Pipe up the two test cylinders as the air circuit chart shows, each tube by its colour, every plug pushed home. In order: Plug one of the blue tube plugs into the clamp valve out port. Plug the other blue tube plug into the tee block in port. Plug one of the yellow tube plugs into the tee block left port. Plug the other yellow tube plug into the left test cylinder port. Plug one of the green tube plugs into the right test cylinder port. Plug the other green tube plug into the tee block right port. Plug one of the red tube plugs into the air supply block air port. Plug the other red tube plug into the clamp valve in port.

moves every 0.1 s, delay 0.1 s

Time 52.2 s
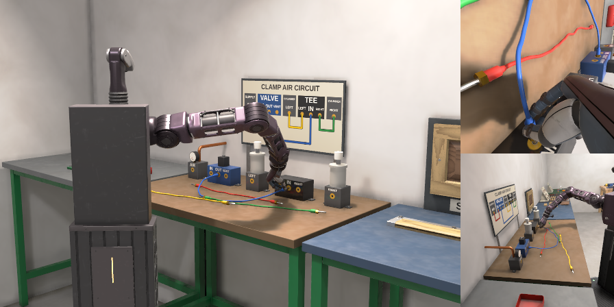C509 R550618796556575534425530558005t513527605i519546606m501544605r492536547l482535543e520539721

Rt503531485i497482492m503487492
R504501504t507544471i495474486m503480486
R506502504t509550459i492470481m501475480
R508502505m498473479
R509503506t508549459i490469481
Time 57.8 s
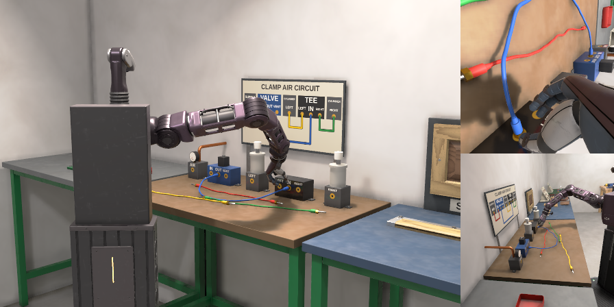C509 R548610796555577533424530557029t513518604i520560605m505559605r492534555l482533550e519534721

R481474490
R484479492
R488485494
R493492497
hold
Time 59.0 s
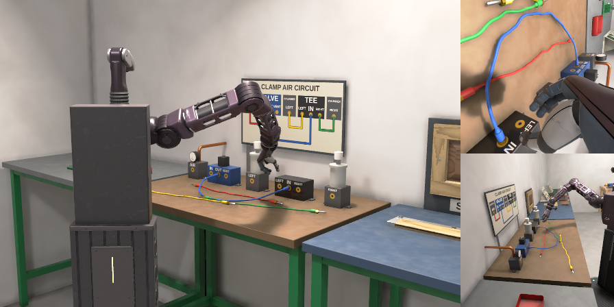C509 R540598791555577533424530557028t513519604i520560605m505559605r492534555l482533550e513521714

hold
R496501498502506503500
R494503495504512507500
R491505492506518510500
R490507491507522512500
R488508490508525513500
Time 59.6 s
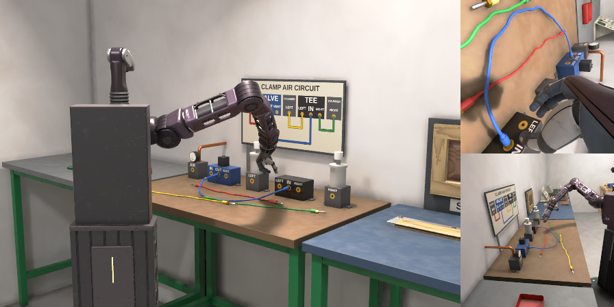C509 R538600789553580529432519570028t513519604i520560605m505559605r492534555l482533550e513520711

R488509489509526514500
R488509489509526514500
R488509489509526514500
R488509489509526514500
R489510489509525514500e500509488
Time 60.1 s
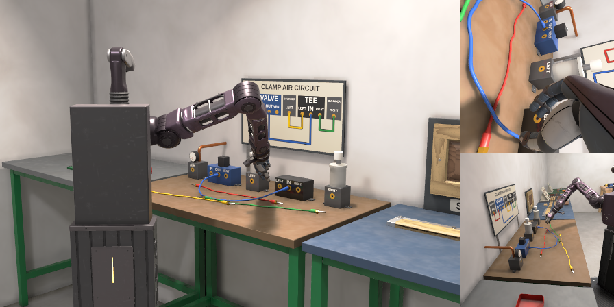C509 R532605782542589520471493595028t513519604i520560605m505559605r492534555l482533550e512521705

R489510489508524513500e500509490
R490509491507522512500
R492507493506518510500
R494505495504513507500
R496503497502507504500
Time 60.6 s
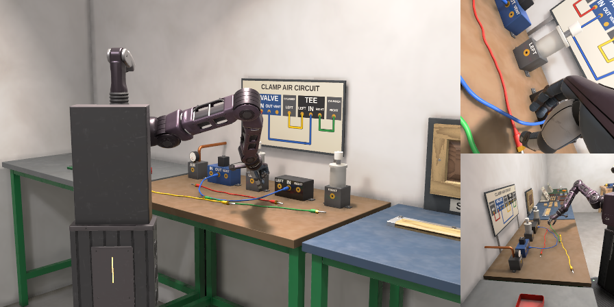C509 R527610777528594518516477596028t513519604i520560605m505559605r492534555l482533550e511526699

hold
hold
B500501499
B502507494
B506519486
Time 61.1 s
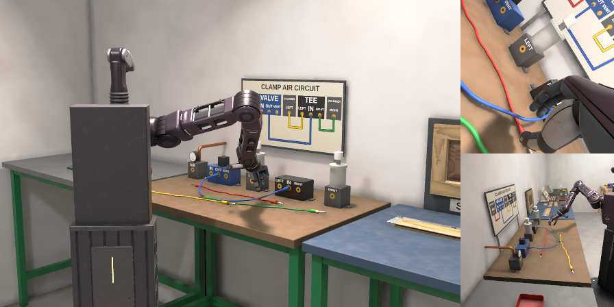C509 R526611776526595518523476594028t513519604i520560605m505559605r492534555l482533550e511527698

B511532477
B515543469
B519551463
B520555461
B520556461
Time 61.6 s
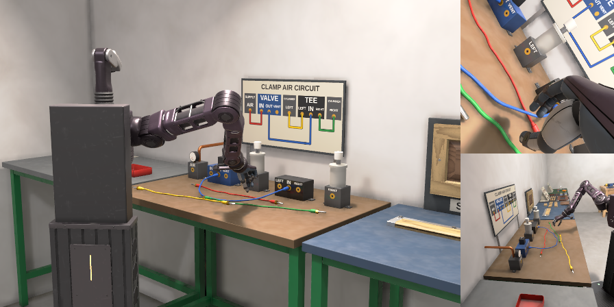C509 R513611770528595516532476592028t513519604i520560605m505559605r492534555l482533550e491527694

R501501501 B519554461
B517547465
B514537473
B510527481
B505514490
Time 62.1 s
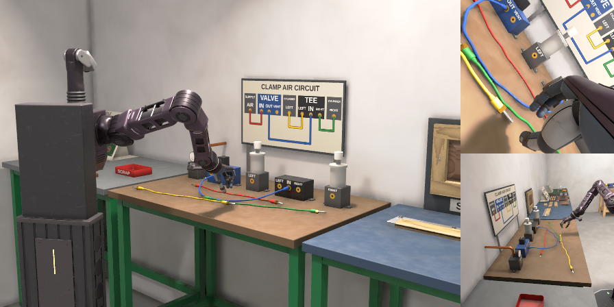C509 R493611765530595512544476587028t513519604i520560605m505559605r492534555l482533550e462527692

hold
hold
hold
hold
hold
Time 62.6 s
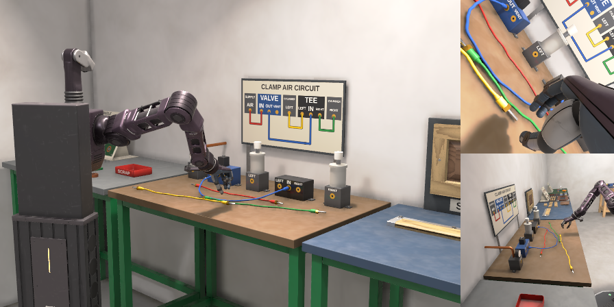C509 R492611764529595511545476586028t513519604i520560605m505559605r492534555l482533550e458527693

hold
hold
R500501502m500499500
R500505509498500504500t500506499i500498500m500498499
R501510518496499509500t502524492i499489497m500489496r500500498l501500498
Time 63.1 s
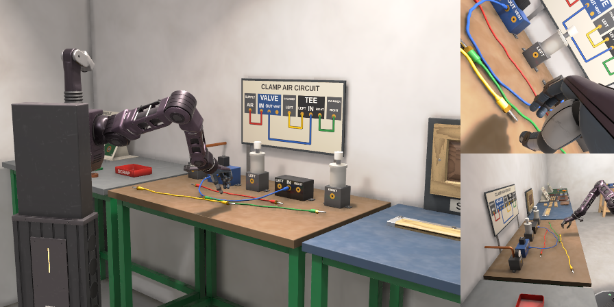C509 R491611764530595511545476586028t513519604i520560605m505559605r492534555l482533550e458527693

R503517526493499513500t500508498i500497499m500496499r500500499l501500500
R504520530492499515500t502523491i499488497m499488496r500500499l500500499
R503521528494499514500t499497502i500501501m500500501r500500501l500500501
R501519522496499510500t499486505i501504502m500506503
R499515510498500505500r500500501
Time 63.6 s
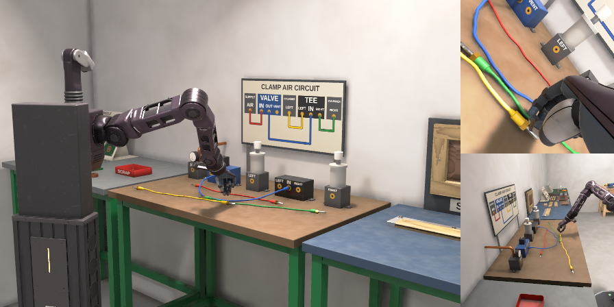C509 R492620776507600501547496588000t514540599i519550603m505548602r492534554l482533549e468527713

R497512500499500502500
R495506493
R494502491t500499500
R495501495
R496503499
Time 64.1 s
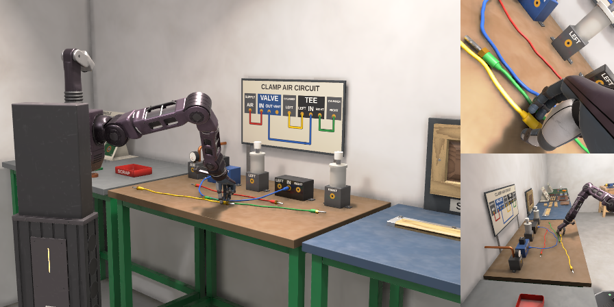C509 R491626776502600499547500588021t513522605i520556605m505556605r492534555l482533550e470530715

R496505502
R496505503
R497503502
hold
hold
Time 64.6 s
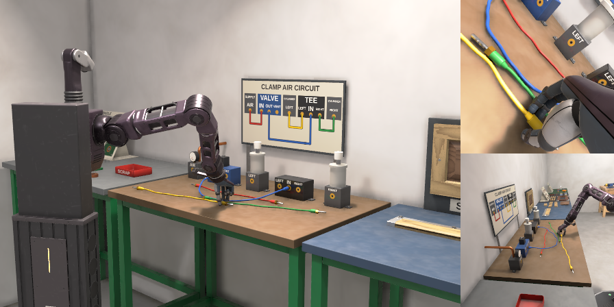C509 R490627777502600499547500588021t512523605i520556605m505556605r492534555l482533550e471532715

R498501501500504500500t501505500i500496500m500495500
R498501502500507500500
R498501503500506500500t501505500i500495500m500495500
R499501503t501506500i500495500m500495500
R500501503i500495500m500495500
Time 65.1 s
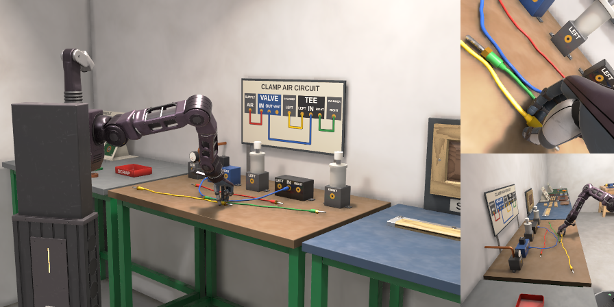C509 R489627777502600498553500585013t512526605i520552605m505552605r492534555l482533550e471532715

Rt501502500i500495500m500499500
Rt501504499i500497500m500498499
Rt502514496i499495498m500494497r500500499l500500499
Rt503523492i498491496m500490495r500500497l500500498
Rt504528488i497489495m499487494
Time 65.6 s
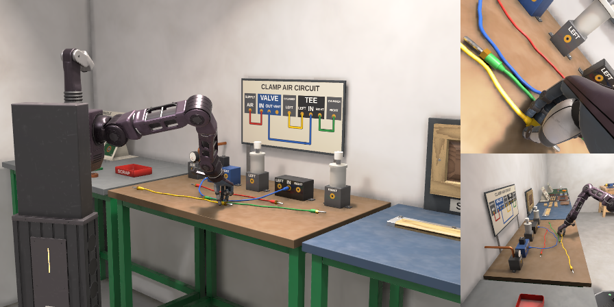C509 R489627778502600498553500585009t512526605i521547606m505549605r492534555l482533550e471532715

Rr500500498l501500498
R500500501r500500498l501501498
R500492501501500498500r500500498
R499483501502500496500r500500498l500500498
R497480499504500491500
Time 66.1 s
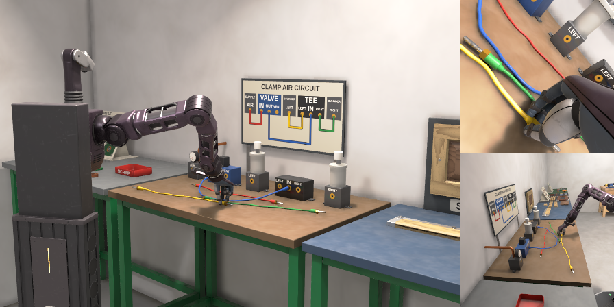C509 R490626778503600499553499585007t512529605i520548605m503548606r492534551l482534547e471532715

R497481499507500487500r500500498l500500498
R497483499508500485500
R498485499507500486500
R498488500506500489500r500501499l500501499
R498491501504500492500
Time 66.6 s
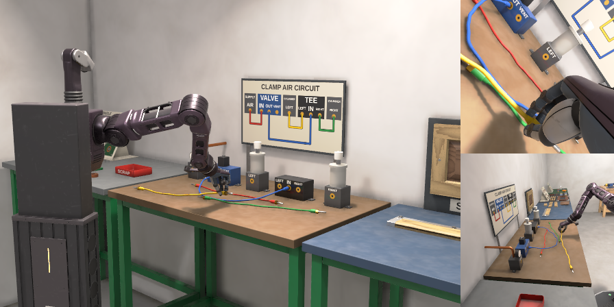C509 R489617777525596510551478583007t512529605i520548605m503549606r492534549l482534544e467531706

R498495501502500495500
Rr500501499l500501499
hold
hold
hold
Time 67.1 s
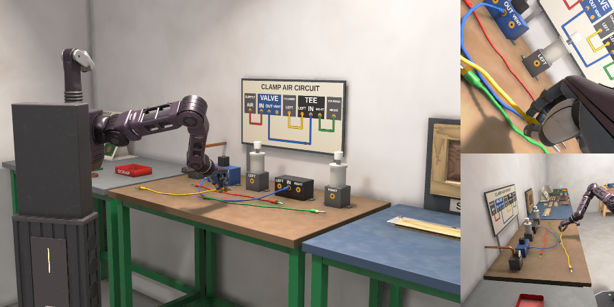C509 R489614778532594514548471582007t512529605i520548605m503549606r492535547l482535543e467532705

hold
R500499501
hold
hold
R499500501
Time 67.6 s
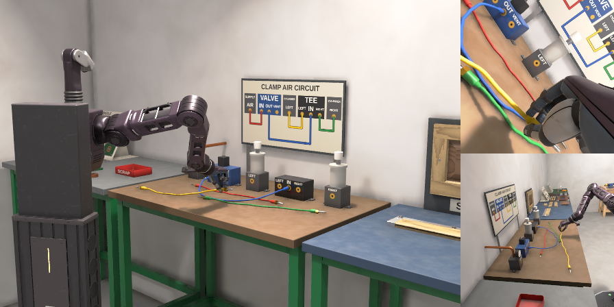C509 R489614778532594514549471582007t512529605i520548605m503549606r492535547l482536543e467532705

hold
B500499501
B497495506
B491486515
B484476526
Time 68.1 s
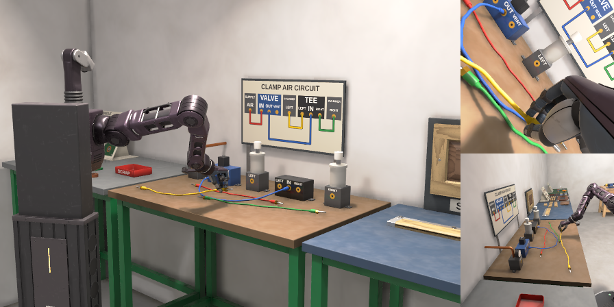C509 R489614778532594514548471583007t512529605i520548605m503549606r492535547l482536543e468532705

B479467537
B475459545
B471452552
B468448558
B467446560
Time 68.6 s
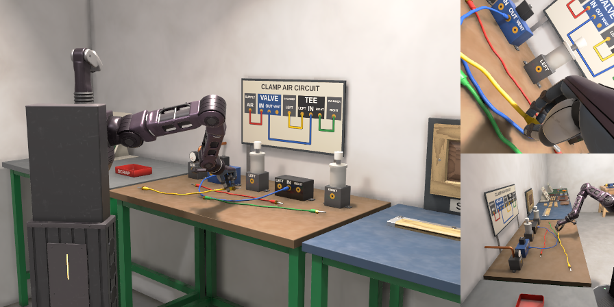C509 R497614782530594519535471589007t512529605i520548605m503549606r492535547l482536543e487532706

B467445560
B468446559
B470448557
B472453552
B476461544
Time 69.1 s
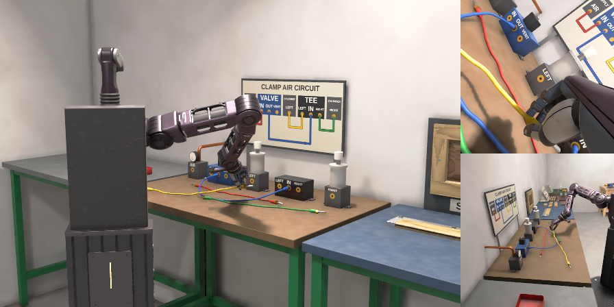C509 R508614790525594525514471595007t512529605i520548605m503549606r492535547l482536543e515532714

B480468536
B485477526
B492488514
hold
hold
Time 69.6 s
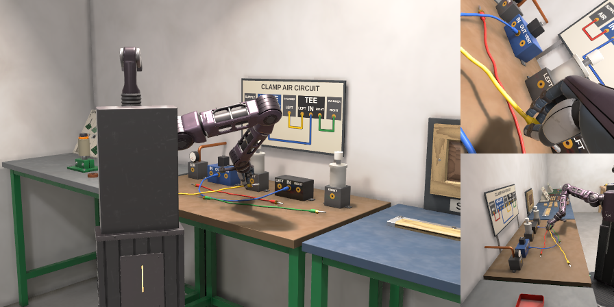C509 R513614796521594528503471596007t512529605i520548605m503549606r492535547l482536543e528532721

hold
hold
hold
hold
hold
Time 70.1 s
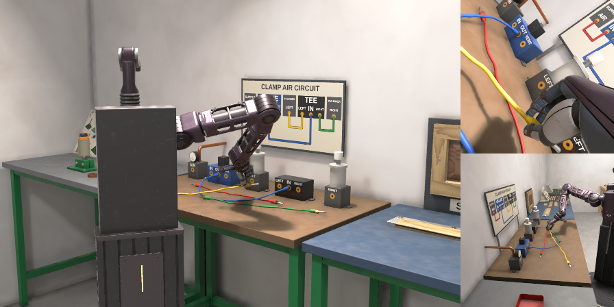C509 R513614796522594528503471596007t512529605i520548605m503549606r492535547l482536543e528532721

hold
hold
hold
R503498500498495500500
R508495500496490501500
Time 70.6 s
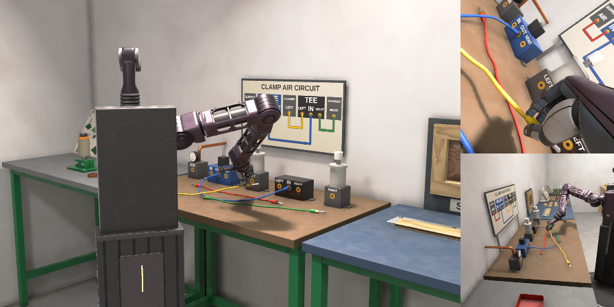C509 R513614796522594528503471596007t512529605i520548605m503549606r492535547l482536543e528532721

R512494499494484501500
R514493499493481501500
R515494500492478501500
R515496500491477501500
R514499500491477502500
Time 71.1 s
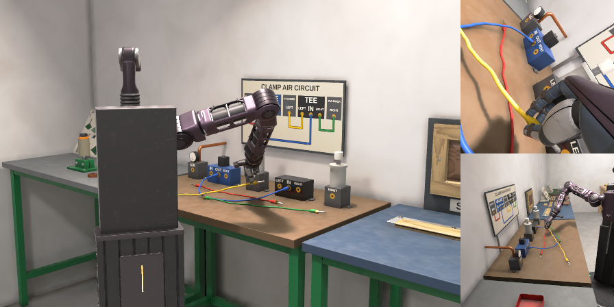C509 R519612796513597522474481595007t512529605i520548605m503548606r492535547l482536543e527527716

R513502499491477502500
R513504499491477502500
R513506500491477502500
R515508500492478501500
R515510500493481501500
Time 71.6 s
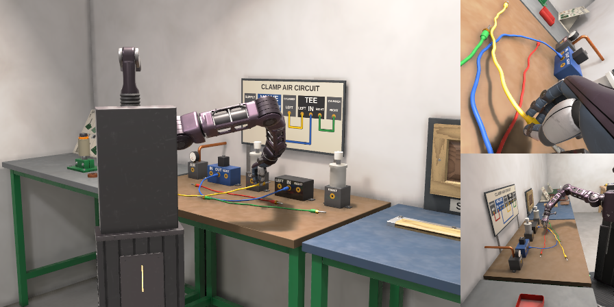C509 R527613795503600509437494577007t512529605i520548605m503548606r492535547l482536543e529534721

R513510499494485501500
R510509499495489500500
R505505499497494500500
hold
R499499500
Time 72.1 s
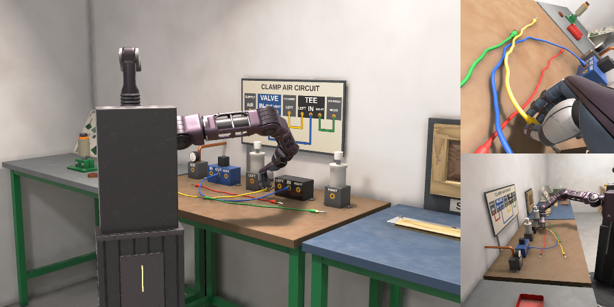C509 R534618795500600500420500560007t512529605i520548605m503548606r492535547l482536543e529543730

hold
R500499501
R503500505500498500500
R507499510500497500500
R509499512499497500500
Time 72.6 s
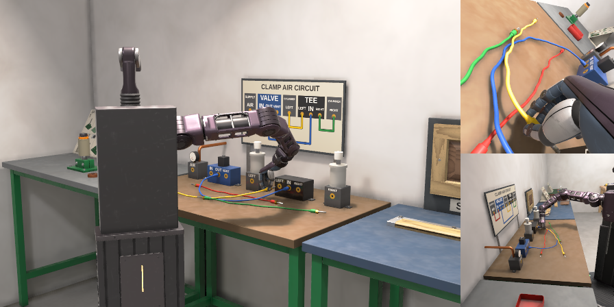C509 R535618795500600500419500559007t513529605i520548606m503548606r492535547l482536543e529544732

R509500511499497500500
R506500508
R504499506
R504499506
R505499506
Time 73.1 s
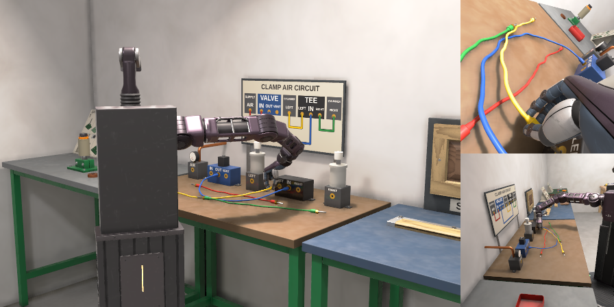C509 R539618801499600499417500556007t513529605i520548605m503548606r492535547l482536543e528550738

R505499506
R505499505
R505499505
R505500505
R505500505
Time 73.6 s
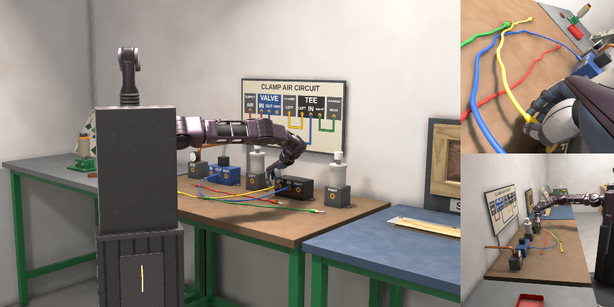C509 R542618803499600499417500555007t515529605i520549606m503549606r492535547l482536543e526554743

R504500505501500499500
R501500502505500496500
R500499500510500493500
R499499499514500491500
R499500499517501489500
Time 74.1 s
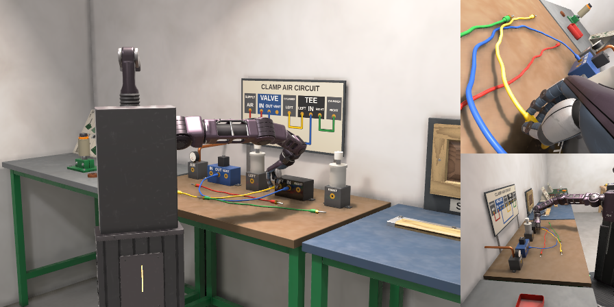C509 R543618804504600506416500555007t516530604i521549606m503549606r492535547l482536543e527552741

R498500499518501488500
R499501499518501488500e504487473
R499501499518500488500
R499501499518500488500
R499502499517501488500
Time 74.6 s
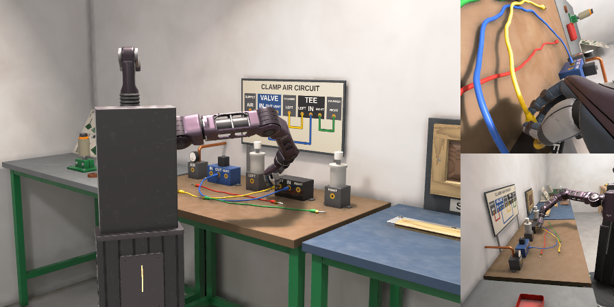C509 R543618804524590536416500555006t516530604i521549606m503548606r492535547l482536543e530543727

R499503499516501489500
R500502500510501494500
hold
hold
R501501502500500499500
